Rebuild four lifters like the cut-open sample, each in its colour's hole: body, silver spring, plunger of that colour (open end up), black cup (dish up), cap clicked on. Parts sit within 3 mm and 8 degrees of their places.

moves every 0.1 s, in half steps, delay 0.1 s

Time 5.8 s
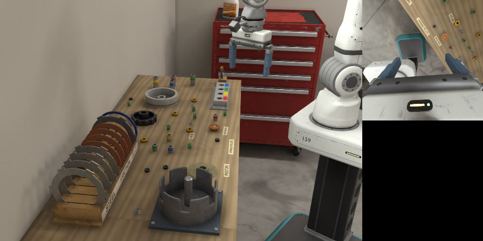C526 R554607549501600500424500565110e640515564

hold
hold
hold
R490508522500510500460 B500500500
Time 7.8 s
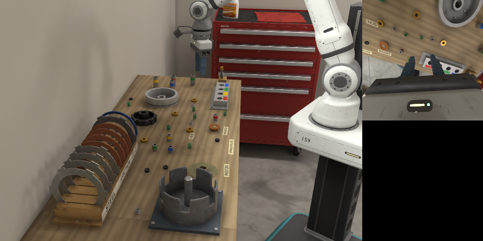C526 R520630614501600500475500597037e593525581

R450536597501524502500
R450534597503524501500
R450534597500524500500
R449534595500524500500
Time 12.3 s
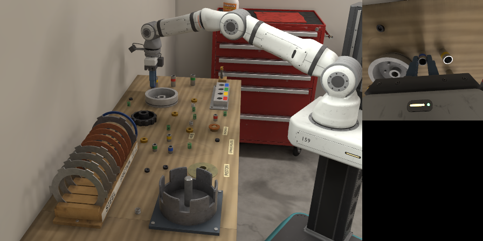C526 R474660659500600500515500599021e552584612

R500484500
R500460500
R509430499
R525412499
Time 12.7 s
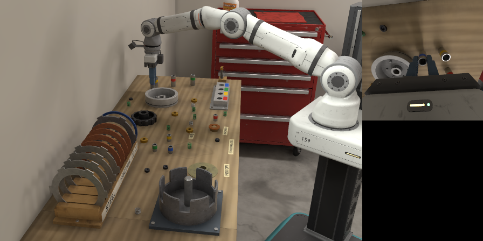C526 R474655659500600500515500599020e552582611

R550412503
R581434503
R602464503
R613484503
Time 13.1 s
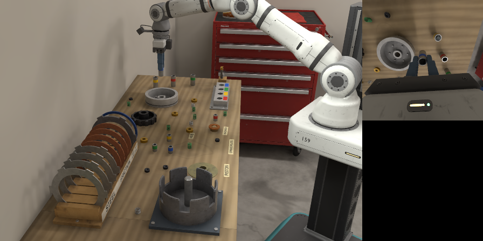C526 R485641660499600500515500599020e560566610

R613494503
R616498504
R613500503
R614500505
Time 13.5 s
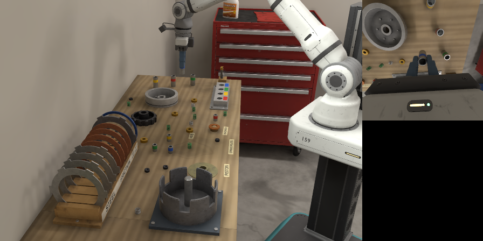C526 R508639661499600500515500599020e574547607

R614500505501500497500
R616500504
R613506503
R610518502
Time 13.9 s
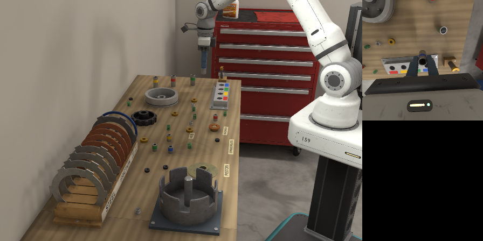C526 R531640662500600500515500599020e588537605

R590532503
R561546501
R531544501
hold
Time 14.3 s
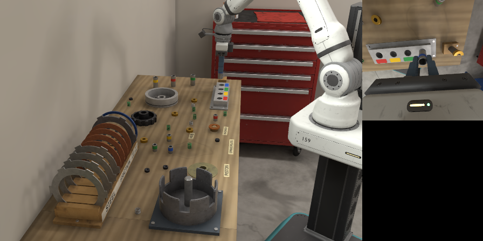C526 R547647662500600500515500599020e596532605

R503506501
hold
hold
R499510498
R500518496
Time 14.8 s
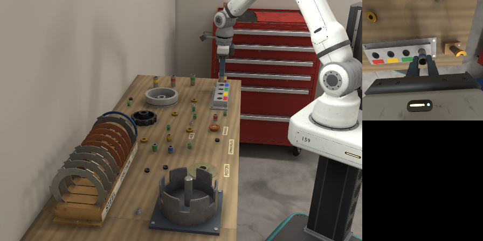C526 R548649662500600500515500599020e595533606

R500522496
R501518497
R502520499
R500524500
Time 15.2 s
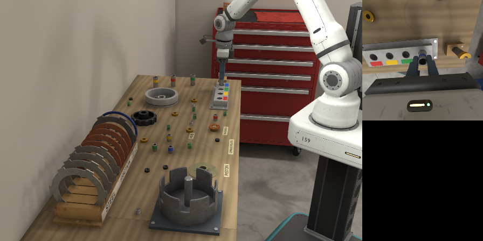C526 R548652662500600500515500599020e594534607

R500526500
R500524500
R500514500
hold
